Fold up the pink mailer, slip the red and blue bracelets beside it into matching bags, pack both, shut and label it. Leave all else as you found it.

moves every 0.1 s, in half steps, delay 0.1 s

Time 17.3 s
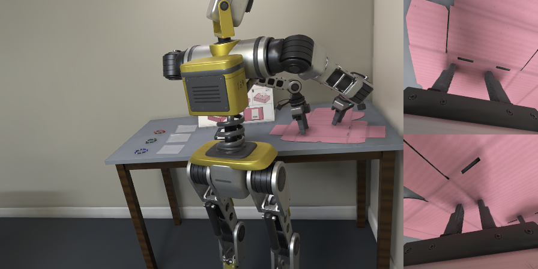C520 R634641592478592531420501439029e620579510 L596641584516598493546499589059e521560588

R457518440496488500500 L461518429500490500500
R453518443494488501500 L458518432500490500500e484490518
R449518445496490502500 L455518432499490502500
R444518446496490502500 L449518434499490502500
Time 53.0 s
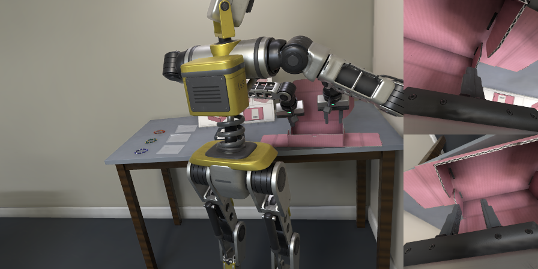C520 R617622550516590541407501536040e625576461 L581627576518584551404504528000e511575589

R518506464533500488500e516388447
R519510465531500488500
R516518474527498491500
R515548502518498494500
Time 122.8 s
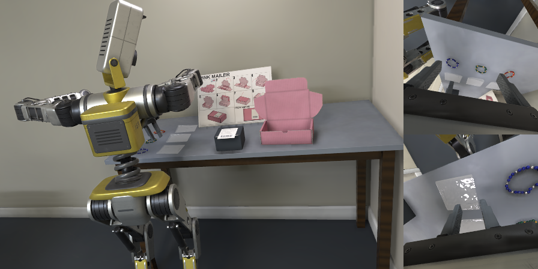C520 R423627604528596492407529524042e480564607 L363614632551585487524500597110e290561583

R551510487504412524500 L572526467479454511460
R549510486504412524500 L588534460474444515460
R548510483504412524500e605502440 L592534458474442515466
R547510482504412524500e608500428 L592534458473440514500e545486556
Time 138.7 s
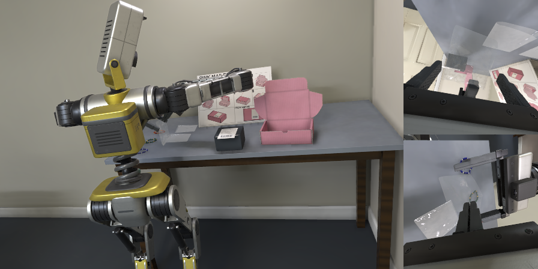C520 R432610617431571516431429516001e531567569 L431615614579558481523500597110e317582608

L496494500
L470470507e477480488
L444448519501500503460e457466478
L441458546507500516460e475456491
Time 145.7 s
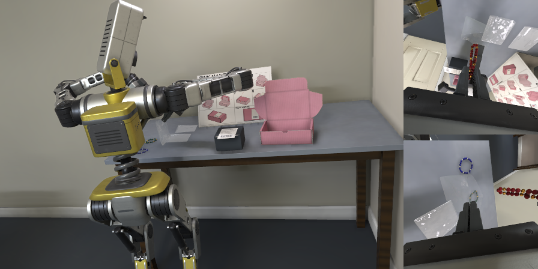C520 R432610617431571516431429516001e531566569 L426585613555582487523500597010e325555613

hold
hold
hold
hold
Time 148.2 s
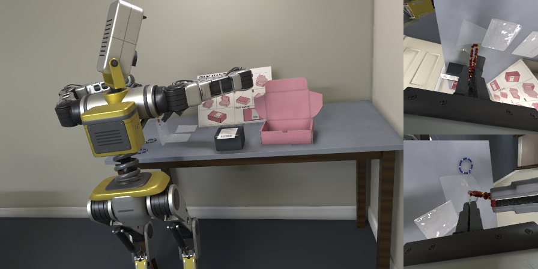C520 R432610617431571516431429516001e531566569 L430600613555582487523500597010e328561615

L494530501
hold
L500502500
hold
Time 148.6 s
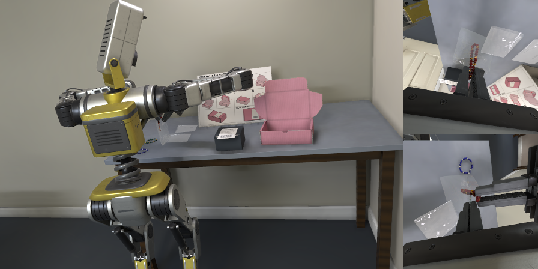C520 R432610617431571516431429516001e531566569 L429606613555582487523500597010e327564615

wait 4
L500498500500500500514
hold
hold
hold
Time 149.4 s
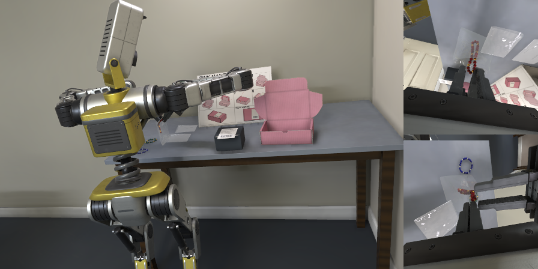C520 R432610617431571516431429516001e531566569 L429606613555582487523500597024e327564615

L492488502
L475466506
L452464513500500500540
L425490522500500500540e434500466
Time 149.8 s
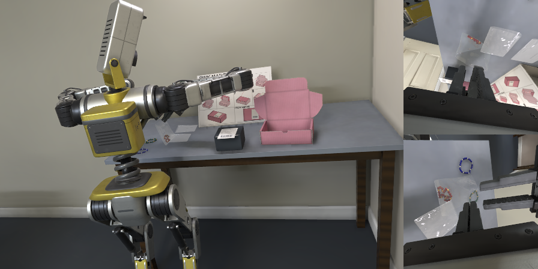C520 R432610617431571516431429516001e531566569 L427603613555582487523500597024e325563614

R512486491499502494500 L407514529499500502540e424508456
R535460474499502486500 L399522530501500503540e424514451
R555440461499502478500 L402522529501500503540e431514448
R560436457498504477500 L403522527501502503513
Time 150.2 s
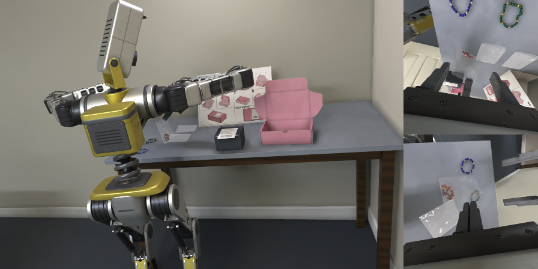C520 R435606615435574517428433517001e532564567 L409603619555583487523500597097e310564605

R562438456498504477500 L401522531501500503500
R566442458498502477500 L401522531501500503500
R578448457498502477500 L402522529501500503500
R595456457498504477500 L404522530501500503500
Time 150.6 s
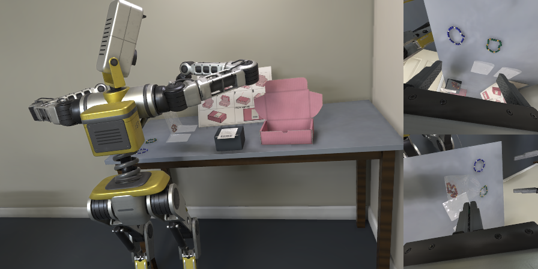C520 R449593606448584517418446520001e536557556 L388608625554583487523500597110e298567594

R611470461498504480500 L404520530501500503500
R624486463499504483500 L402520529500500504500
R631498466499504486500 L423516523
R636502466501504487500e498538400 L463510510
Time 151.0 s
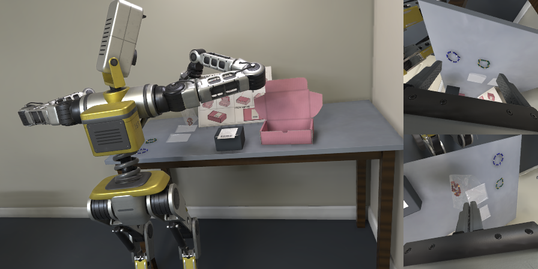C520 R471586597461590518412458523001e540560538 L367612631552584487524500597110e291568584

R636504466501504487500e492540413 L493502503e501494498
R635502468501504487500
R635502468499504486500
R636504466499504486500
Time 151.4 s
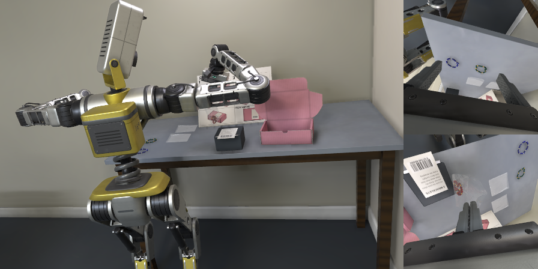C520 R499587591470593521410465525001e538567518 L363613633552585487524500597110e290567582

R636504466501506484500e486516458 L500502500
R636502466501506484500e488514469
R632504469501504487500e491496473
R628506471500504488500e494482480
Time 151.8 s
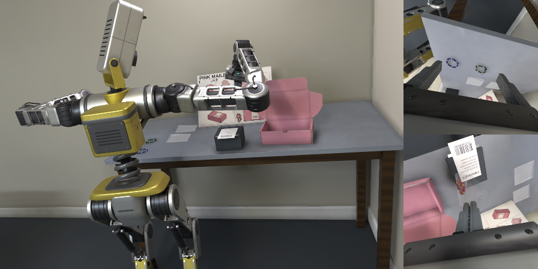C520 R527587584480595522408474528001e536571509 L363614632551585487524500597110e290567582

R619504475499502490500e497476486
R604504480499502490500e501476498
R595506483498502492500
R592506484497502493500
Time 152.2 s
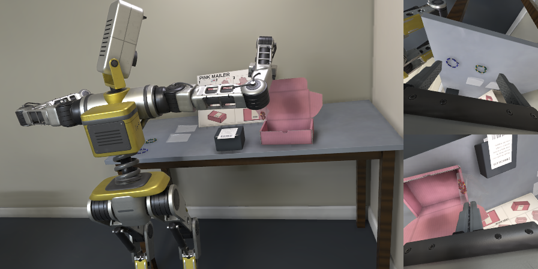C520 R549588579486596523407479530001e535567506 L363614632551585487523500597110e290567582

R591506486499500494500
R591506486499500494500
R591506486497502493500
R591506486497502493500
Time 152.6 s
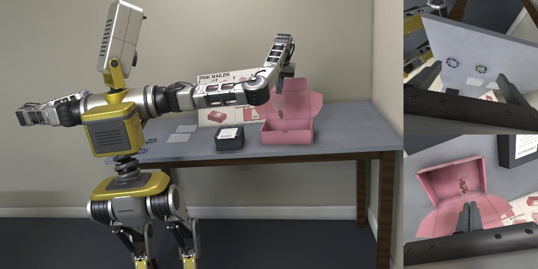C520 R571589575489597522406483531001e536565511 L363614632551585487523500597110e290567582

R570506489499500494500
R536504494
hold
hold
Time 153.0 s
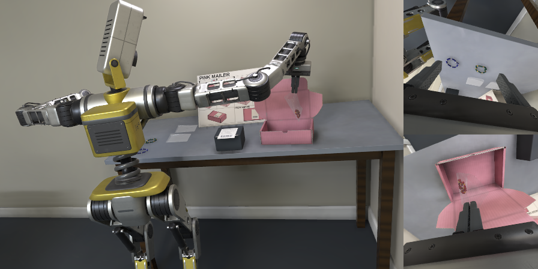C520 R584590573492597521406486531001e538564518 L363614632551585487523500597110e290567582

hold
hold
R527518491498502496500
R550538484497502493500
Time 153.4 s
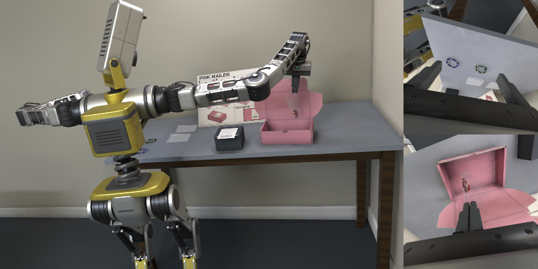C520 R585590573493598521406486531001e538564518 L363614632551585487523500597110e290567582

R550556484498502492500
R533566488498500492500
R516570493498502492500
R503570499496502491500
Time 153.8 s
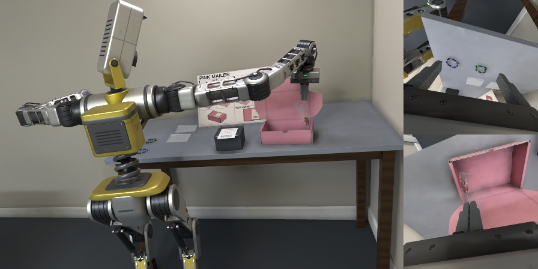C520 R594601570498598519406491532001e538564518 L363614632551585487524500597110e290567582

R482562506494502487500e491506461
R464550513494504482500e488506455
R448538520495504481500
R442532521494502482500
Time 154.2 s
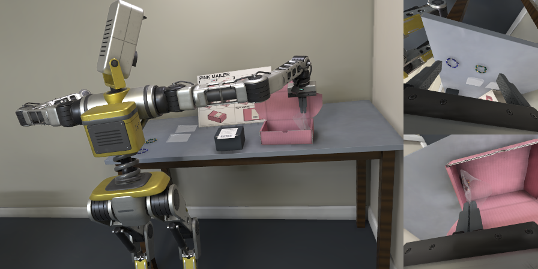C520 R592613571505599516406500534001e536564511 L363614632551585487523500597110e290567582

R446534519493502484500
R452540517495502485500
R458546514496502488500
R464550513496502488500
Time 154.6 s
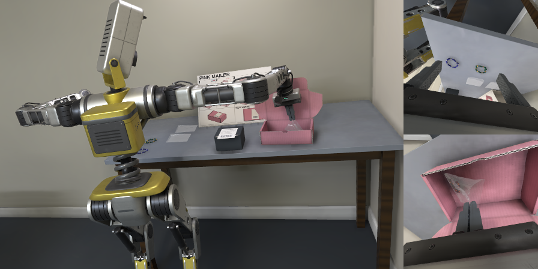C520 R581620575519598512408514536001e534563505 L363614632551585487523500597110e290567582

R468552513495502490500
R469548512496502491500
R481530507
R494510501501500498519
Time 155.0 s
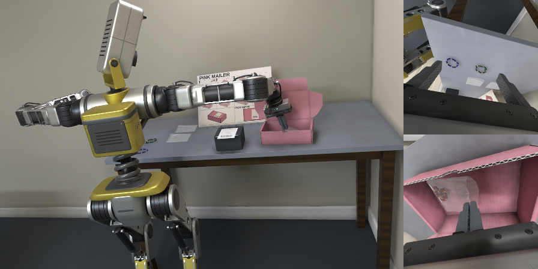C520 R572632578528596508410523537001e535563507 L363614632551585487524500597110e290567582

R500502500500500500500
hold
R500500500
R498494499
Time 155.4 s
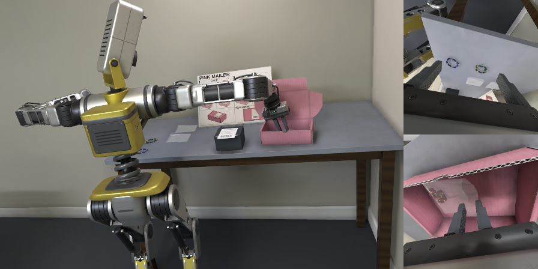C520 R571634578529595508410524537020e535562507 L363614632551585487524500597110e290567582

R487472499
R475444499501500503500e493504481
R467420496504498509500e487508471
R463408491507496516500
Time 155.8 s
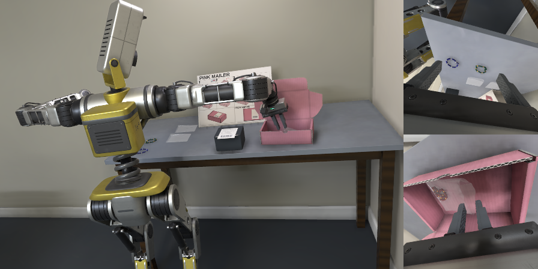C520 R569628578528596508410524537020e534563505 L363614632551585487523500597110e290567582

R453408492506496518500
R440416498505498515500
R414440510
R389464521498500499500e507506511
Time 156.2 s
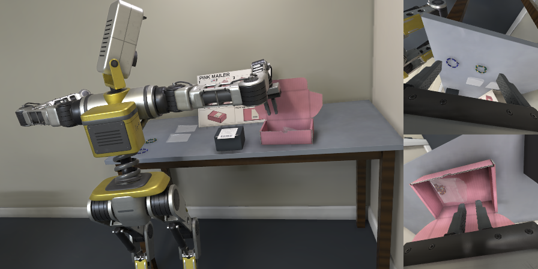C520 R559609576518598513407512536020e532563500 L363614632551585487523500597110e290567582

R376484527495502492500
R375494531495502490516
R387508538495500492500
R396518546495498497500
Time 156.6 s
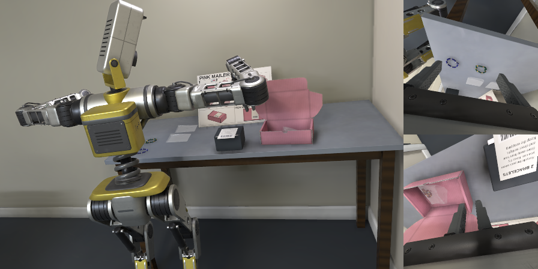C520 R537604580521597511408516536020e534563506 L363614632551585487523500597110e290567582

R402524552494498499500
R402524552493498500500
R402524552494498499500
R403522551496496500500
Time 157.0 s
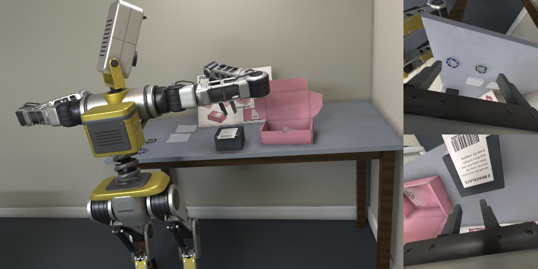C520 R513608591524597507408521534036e540564529 L363614632551585487524500597110e290567582

R403522551496496500500e480512636
R403522551494498499500e469510634
R402522552494498499500e454502632
R403522551494496499500e443488622
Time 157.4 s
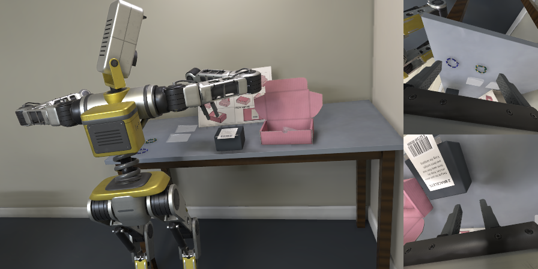C520 R492612602525597503408523531036e536567558 L363614632551585487523500597110e290567582

R403522551496496500500e433470612 Le498498499
R403522551497498498500e425470602
R405520552497498498500e416486594
R403520551494496499500e414492583
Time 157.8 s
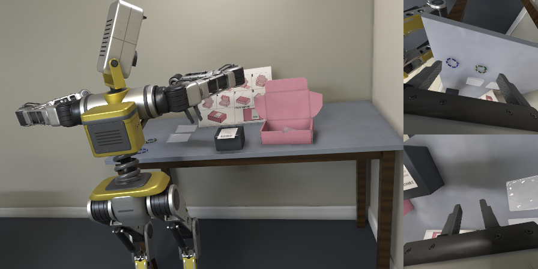C520 R474617611527596500408526529036e522563582 L363614632551585487523500597110e290568582

R403522551494496499500e404488575
R403522551496496500500e405496563
R403522551496496500500e397510556
R405522552496498500500e396516546
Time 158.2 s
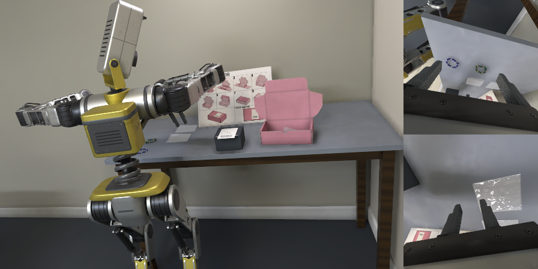C520 R451622624529596496408529526036e501561599 L363614632551585487523500597110e290568582

R403522551496498500500
R410522548496496500500
R442512530
R479504511500498500500
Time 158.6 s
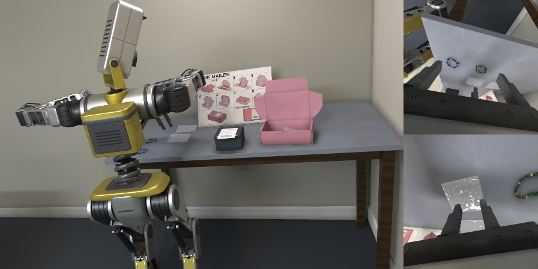C520 R431626634530595492408531523036e479565607 L363614633551585487523500597110e290568582

hold
hold
R510534506499496497500
R519566512499494494500
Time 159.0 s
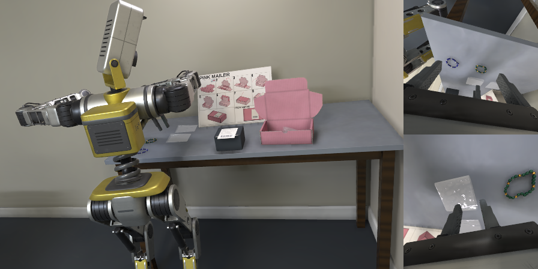C520 R428627635530595492408531522036e475565608 L363614632551585487524500597110e290568582

R518570509499494494500
R512550503
R513526498
R514508497
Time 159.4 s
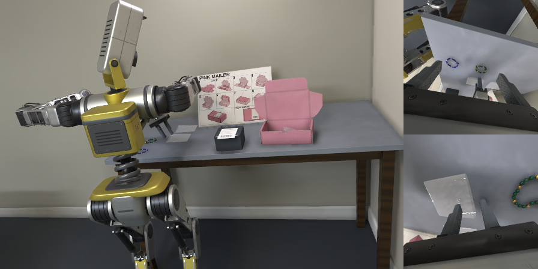C520 R431639637534594493408534518036e475572607 L363614632551585487523500597110e290568582

R518502497e518492497
R521502496
R522502495
R520502494
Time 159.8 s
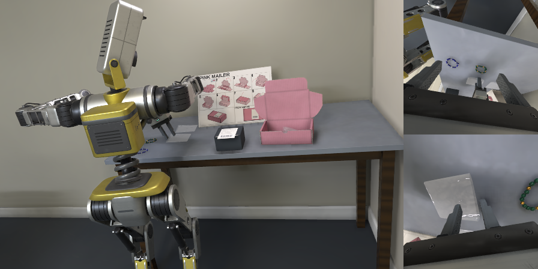C520 R434640636533594493408534518036e478571607 L362614632551585487523500597110e290568582

R519498493499500497500
R516492493498500492500
R512486496496500479500
R510480495493500465500
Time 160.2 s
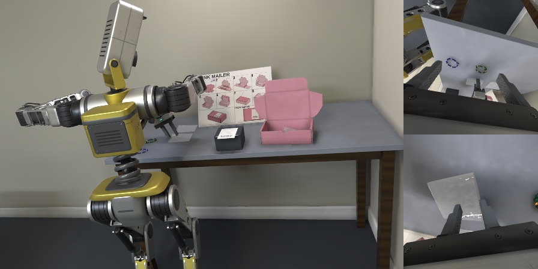C520 R438639635535593493409536518036e481571607 L363614632551585487524500597110e290568582

R506478494489500453500e414480510
R504478498488500448500e393476507
R503480499489500449500e390488500
R501484498491500454464
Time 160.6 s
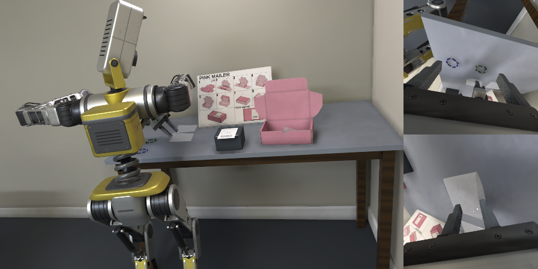C520 R440635634562577487424564515036e464567608 L363614632551585487524500597110e290567582

R500490500495500471500
R498500499498500487500
R496506500500500496500
R493510500
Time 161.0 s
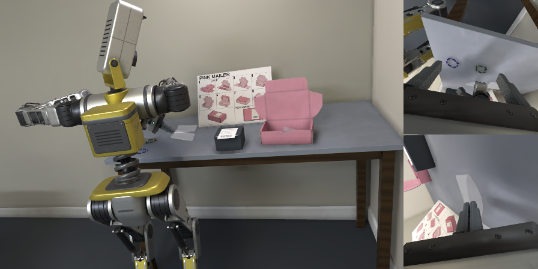C520 R440633634578561484440579512001e451570607 L363614632551585487524500597110e290567582

R493510500
R494508501
hold
hold
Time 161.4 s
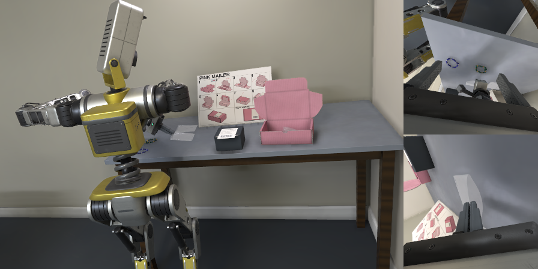C520 R438635634578560484441580512001e449572606 L363614632551585487524500597110e290567582

hold
R500478493506502525500
R498456485511502551500e604408515 Le500498500
R496444479515504563500e624396504
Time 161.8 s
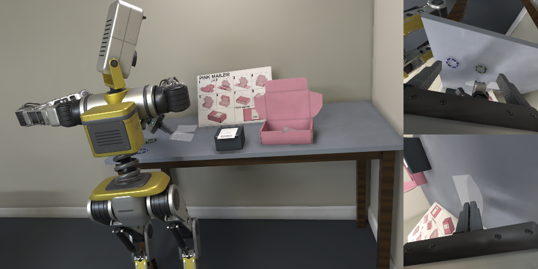C520 R438634634575565484437576513001e453569607 L362614633552585487523500597110e290568582

R491448476514504565500e629424488
R489456477513504567500e634454477
R489462477515504568500e636482466 L506498499
R490468475516502566500e632506457 L540494489500500493500
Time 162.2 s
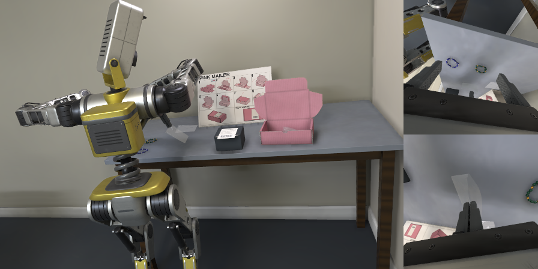C520 R436622629531595493408532521001e480552606 L363614632552585487523500597110e290567582

R490472475514500565500 L579490478498500485500
R490476478514500565500 L599486472495500481500
R490478478514502565500 L602484471495500481500
R490478475515502563500 L604484472494500480500
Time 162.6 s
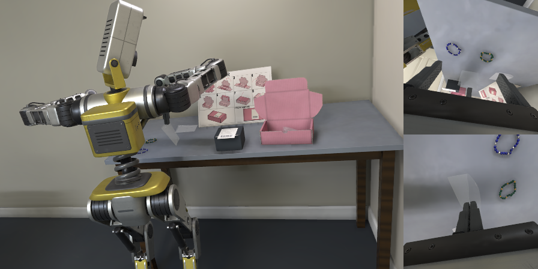C520 R434617624484599504404483523001e507556595 L379611628560579486523500597110e292569586

R491476476517500564500 L604484472494500480500
R491476476516500566500 L602484471496500479500e534508540
R493476477513500562500 L602484471496500479500
R496482483510500541500 L602484471495500478500
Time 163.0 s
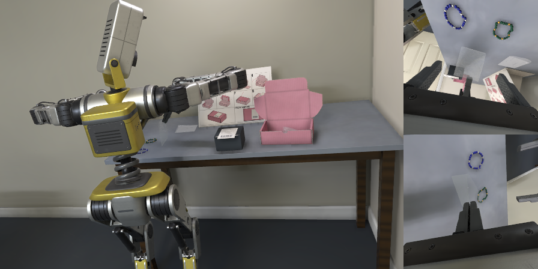C520 R432612619445583513420444519001e526566577 L398608623570570483524500597110e299571594

L599486472494500480500
L587504476497500486500
L576526479499500490500e549516535
L564542483
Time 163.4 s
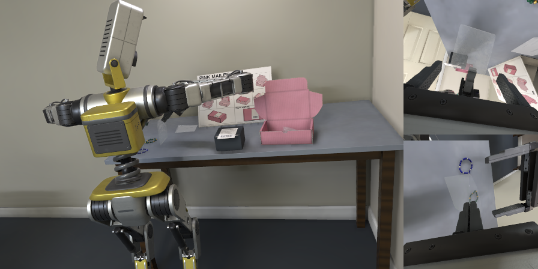C520 R432610617431571517431429517001e531570569 L421607617579559481524500597110e308575603

L552548488499500497490
L533534492500500500500
hold
L500502500
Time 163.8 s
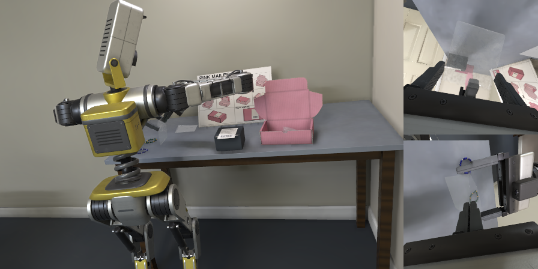C520 R432610617431571516431429517001e531569569 L431615614580557480524500597100e317579608

L499500502500500500493
hold
L500500500500500500491
hold
